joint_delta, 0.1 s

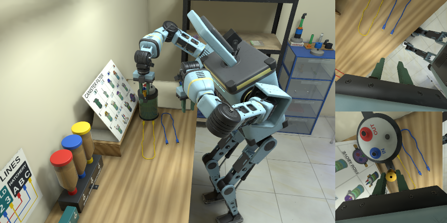R joints -29 144 59 99 -63 78 -7, 509 -199 225, 0 1 -100, -86 51 0, 27. L joints 132 32 -78 121 113 -100 10, 359 102 277, 0 0 -100, -99 -14 0, 36. Torso joints 417. Base. Camera 740 1054 977, -23 -79 -57, -96 28 0

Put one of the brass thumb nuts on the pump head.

R498499497503497495502487 B500500500
